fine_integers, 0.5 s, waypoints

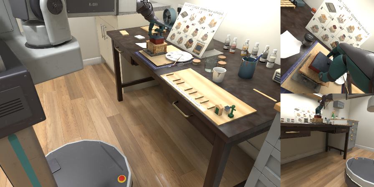R 745 148 879, -2 0 -100, 97 -26 -2, 34, tips 15 9 122, 15 84 123, 7 34 77, -8 30 70, -18 31 62. Base. Camera -150 -777 1267, 53 65 -54, 77 -64 -2
74493,14788,87897,-24874,-19064,244,3448,1526,935,12227,1512,8391,12282,665,3375,7715,-794,2970,6981,-1798,3082,6225,0,0,0

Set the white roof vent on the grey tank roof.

74557,14783,89403,-24875,-19067,238,4394,1527,379,12176,1511,8942,12233,665,3580,8495,-890,3116,7448,-1793,3175,6980,10,19,0
